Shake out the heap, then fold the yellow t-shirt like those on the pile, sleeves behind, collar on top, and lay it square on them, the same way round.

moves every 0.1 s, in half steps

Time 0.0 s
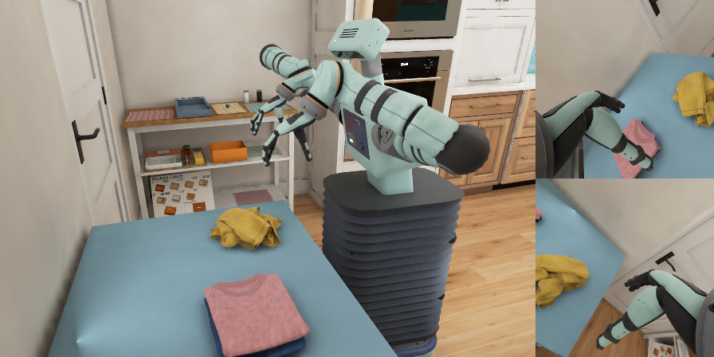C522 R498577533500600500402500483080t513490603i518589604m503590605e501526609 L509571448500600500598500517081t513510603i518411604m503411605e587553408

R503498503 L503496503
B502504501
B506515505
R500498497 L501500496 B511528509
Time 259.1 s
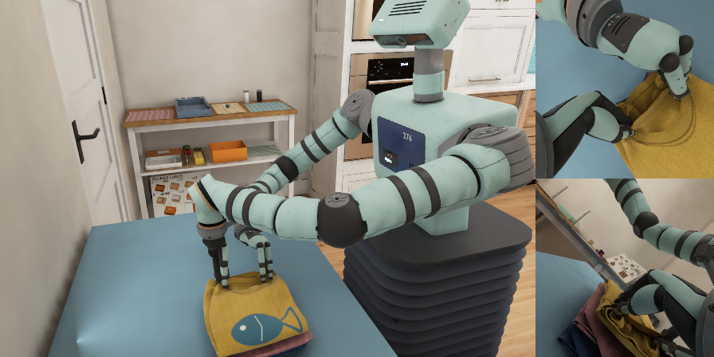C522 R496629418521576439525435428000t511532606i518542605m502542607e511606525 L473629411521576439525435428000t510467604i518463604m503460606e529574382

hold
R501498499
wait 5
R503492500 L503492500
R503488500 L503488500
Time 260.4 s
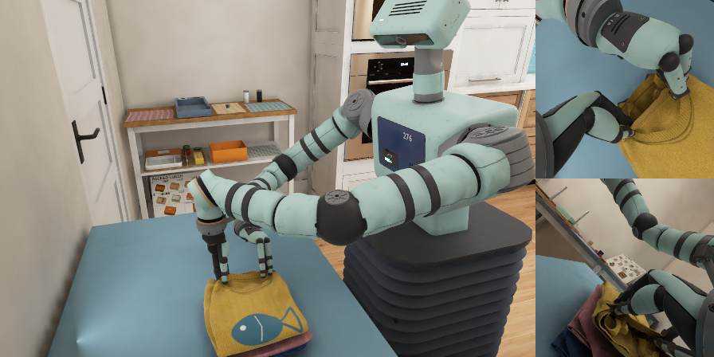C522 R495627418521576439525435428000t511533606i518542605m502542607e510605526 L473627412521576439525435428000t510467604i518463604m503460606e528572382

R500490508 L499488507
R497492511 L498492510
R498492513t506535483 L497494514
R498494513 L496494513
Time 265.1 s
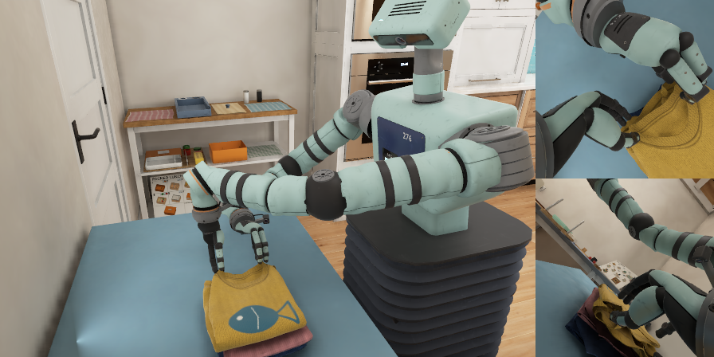C522 R492626429523570432523428434022t513522604i518557605m503557605e515609532 L469626422523572434524431432023t513478604i518443605m503444605e525570398

R496488518513500504500 L497488517508500503500
R496486518517500506500 L497486517513500504500
R497484517520500509500 L497484517517500506500
R496480516523500509500 L498480516521500507500
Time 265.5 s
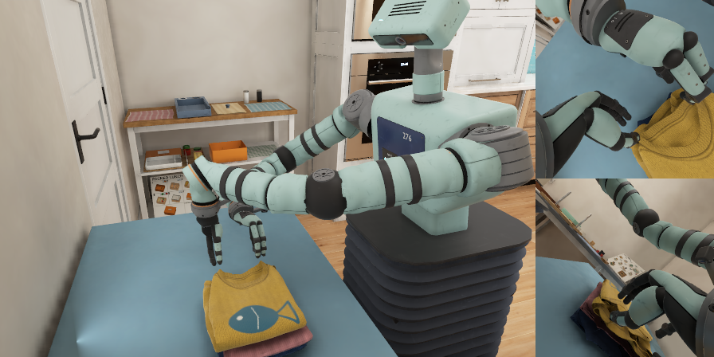C522 R491624433519579442526439425022t513522604i518557605m503557605e511602537 L467624426520579443526439425023t513478604i518443605m503444605e525569398

R497476514525500509500e463440514 L500476514524500510500
R497470511528498509500 L498472510527500510500
R500468508530498510500 L499468507530500510500
R501464504530500510500 L501464504531500512500
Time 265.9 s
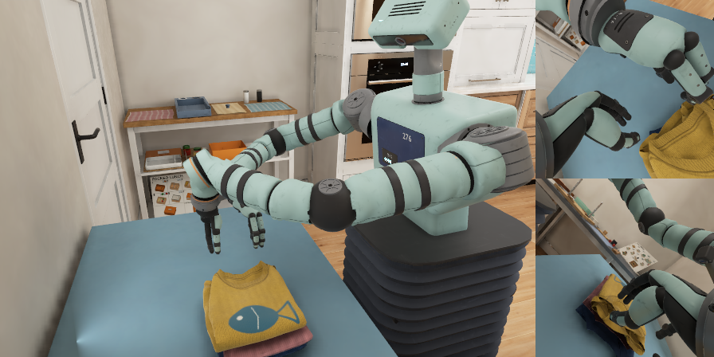C522 R490618436514591461530458414022t513522604i518557605m503557605e503588540 L466618430513591461530458414023t513478604i518443605m503444605e526570389

R503462500530500510500 L504464499530500510500
R503462497531500512500 L504464496530500510500
R503466497530500510500 L504468496530500510500
R504472496525500509500 L506474494527500510500
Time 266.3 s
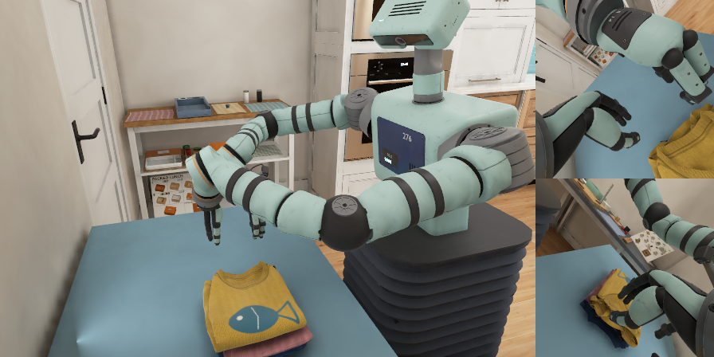C522 R489611437506598482532481407022t513522604i518557605m503557605e496572536 L466611430506598482532481407023t513478604i518443605m503444605e529573378

R503478494521500507500 L506480494521500507500
R503488497513500504500 L503488497513500504500
L501494499
hold
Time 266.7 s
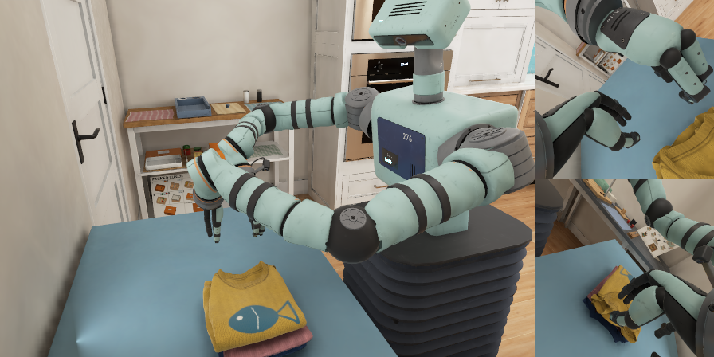C522 R489610437504599490532489406022t513522604i518557605m503557605e494566533 L466610429503599490533490406023t513478604i518443605m503444605e531575374

R503496500
R503494500t500497500i500503500m500503500 L504494499t500504500i500497500m500496500
R503484503501502501500t500491500i500509500m500509500 L509482497503498500500t500509500i500491500m500490500
R504470507504506501500t500486500i500514500m500514500 L511468494507494501500t500514500i500486500m500485500
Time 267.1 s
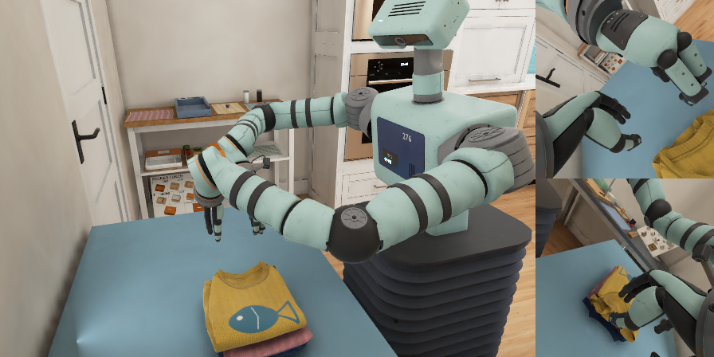C522 R489608437503600491531490405033t513516604i518562605m503563605e494565533 L467607429503600491534491406035t513484604i518437605m503437605e532575373

R504462513506506503500t500483500i500517500m500516500 L513460493508492503500t500517500i500483500m500484500
R504462518507508501500t500482500i500517500m500517500 L516458490508492503500t500518500i500485500m500483500
R505462523507510501500t501485500i500515500m500517500 L520458489508492503500t500518499i500483499m500482500
R504464527507510501500t500486499i500510500m500514500 L524458487508492503500t500513499i500488499m500487500
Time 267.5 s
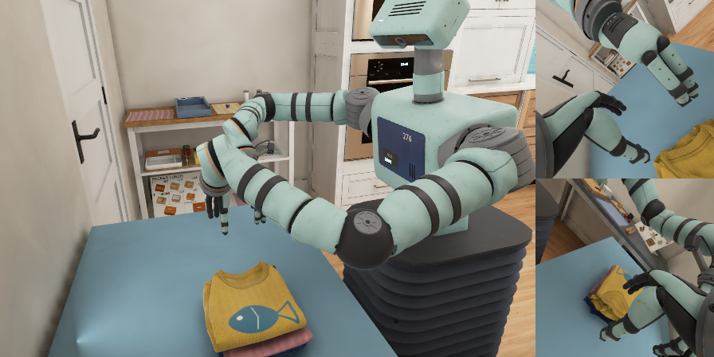C522 R490600442501600495525495403076t513496605i518584605m503584605e495558536 L470599427501600498540498408078t513506604i518415605m503415606e534573367

R505466534504514501500i500506499m500508500e510462530 L526460483506488503500i500493499
R505468540503520500500i500504499 L528466480501484501500
R507472544503520500500 L531470478500484500500t500501500i500499500
R507476547503518500500 L531472478501486499500
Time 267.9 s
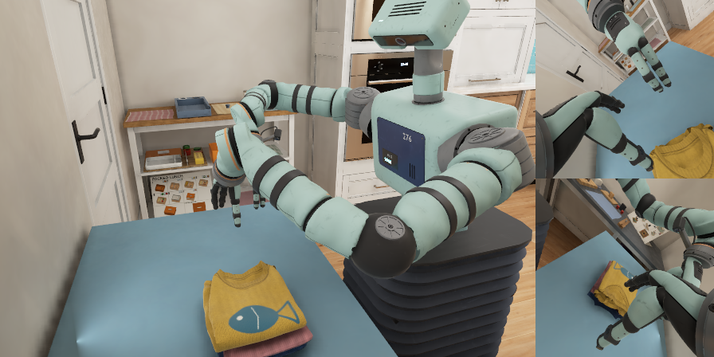C522 R491594451500600498511498401080t512489603i518589604m503590606e498550545 L476592423499600500550500414081t513511603i518410604m503411605e539571358

R507480547503516500500 L530478479501488499500
R508486543503512500500 L527482479500490500500
R508490540503510500500 L526486480500492500500
R507492535503508500500 L523490483499494499500
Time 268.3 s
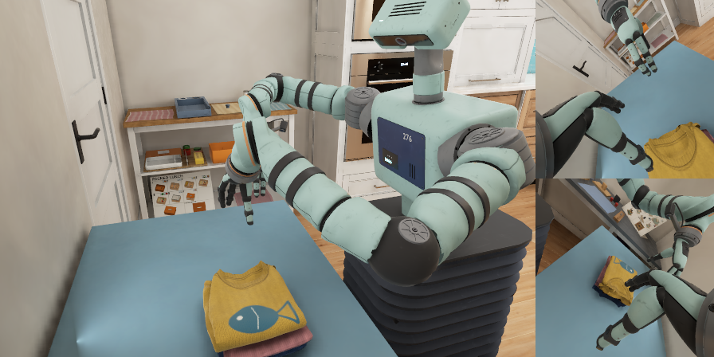C522 R492591460499600499501499400080t512489603i518589604m503590606e504546554 L482589418499600500557500418081t513511603i518411604m503411605e543569352

R504494521 L514494489499496499500
hold
hold
hold
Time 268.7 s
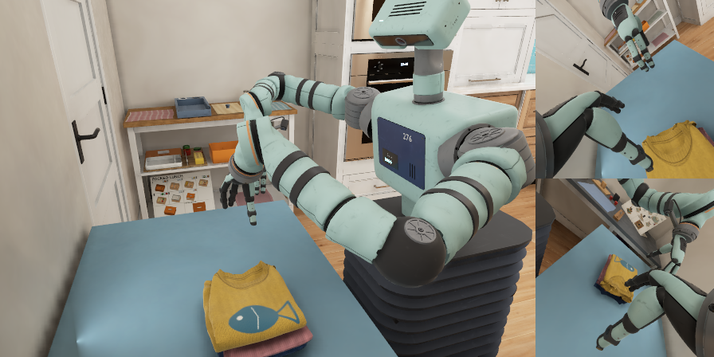C522 R492591462500600500500500400080t512489603i518589604m503590606e505545557 L483588417500600499557499418081t513511603i518411604m503411605e545568350

B499500500
B493500500
B482500500
B469500500
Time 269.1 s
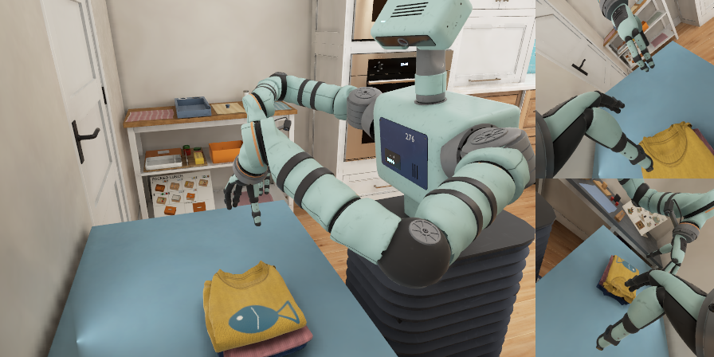C522 R494592463500600500501500400080t512489603i518589604m503590606e509545558 L485589418501600499557499418081t513511603i518411604m503411605e548568351

B458500500
R514492503 B448500500
B442500500
L503498500 B439500500
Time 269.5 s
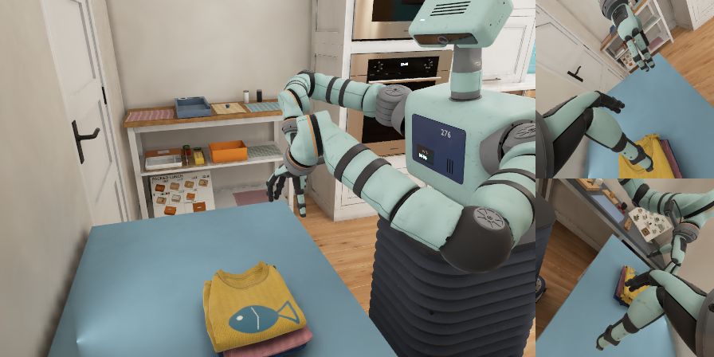C522 R521591470499600500501500400080t512489603i518589604m503590605e530545564 L511588425500600499557499418081t513511603i518411604m503411605e569568357

B439500500
B442500500
B447500500
B455500500
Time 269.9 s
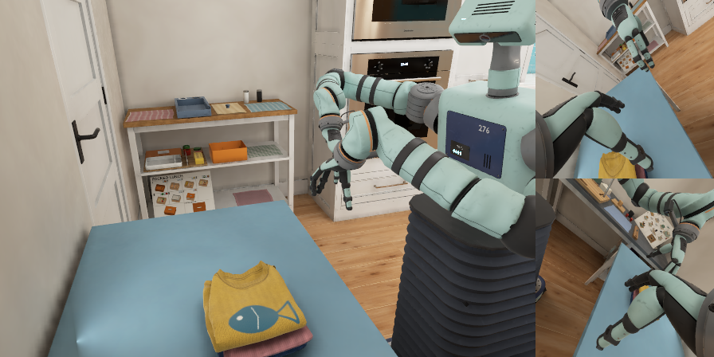C522 R545591477499600500501500400080t512489603i518589604m503590606e555545571 L535588432500600499557499418081t513511603i518411604m503411605e594568364

B466500500
B478500500
B491500500
hold
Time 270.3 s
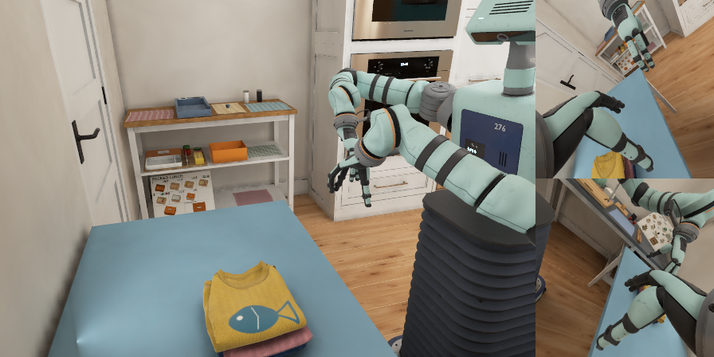C522 R553591479499600500501500400080t512489603i518589604m503590606e565545573 L543588435500600499557500418081t513511603i518411604m503411605e604568368

hold
hold
hold
hold
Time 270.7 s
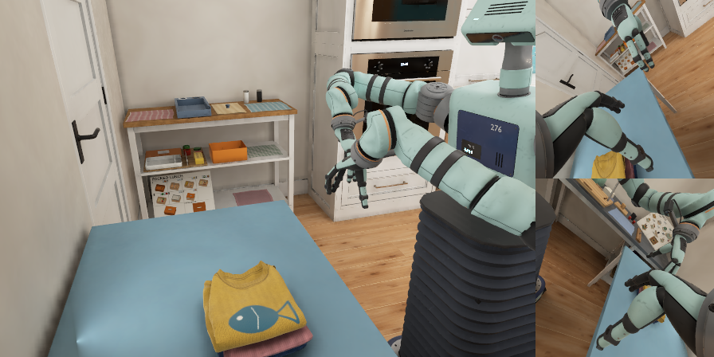C522 R552591479500600500501500400080t512489603i518589604m503590606e565545574 L542588434500600499557499418081t513511603i518411604m503411605e604568367

hold
hold
hold
hold
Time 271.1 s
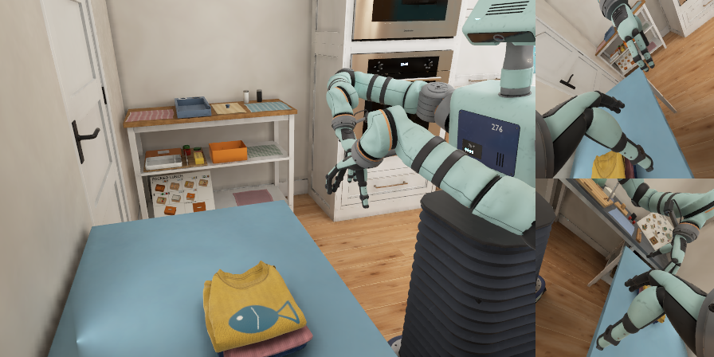C522 R552591479500600500501500400080t512489603i518589604m503590606e565545574 L542588434500600499557499418081t513511603i518411604m503411605e604568367

hold
hold
hold
hold
hold
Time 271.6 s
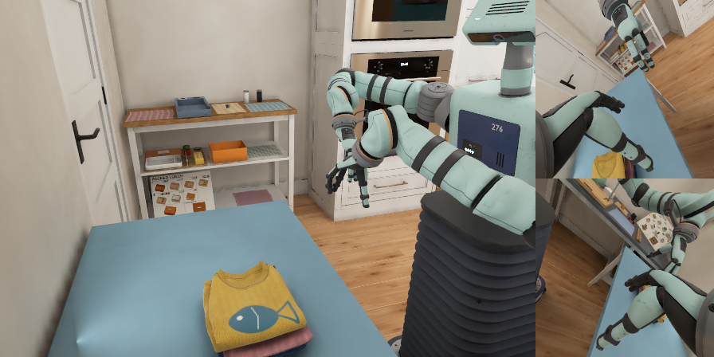C522 R552591479500600500501500400080t512489603i518589604m503590606e565545574 L542588434500600499557499418081t513511603i518411604m503411605e604568367

hold
hold
hold
hold
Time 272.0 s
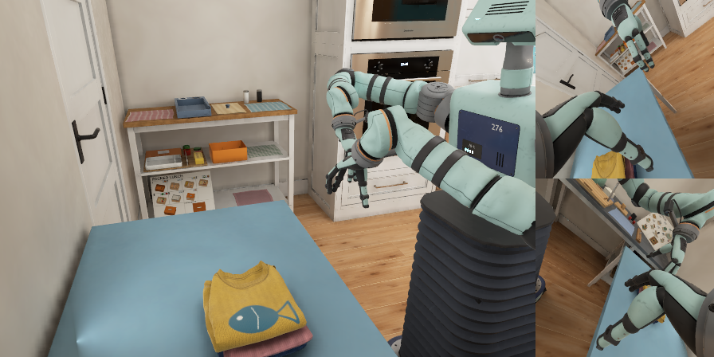C522 R552591479500600500501500400080t512489603i518589604m503590606e565545574 L542588434500600499557499418081t513511603i518411604m503411605e604568367

hold
hold
hold
hold
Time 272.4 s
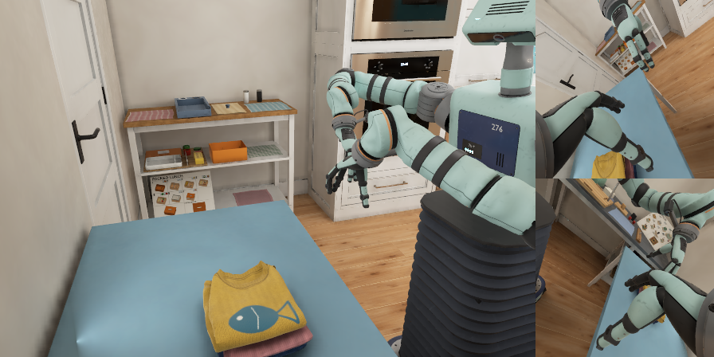C522 R552591479500600500501500400080t512489603i518589604m503590606e565545574 L542588434500600499557499418081t513511603i518411604m503411605e604568367

done
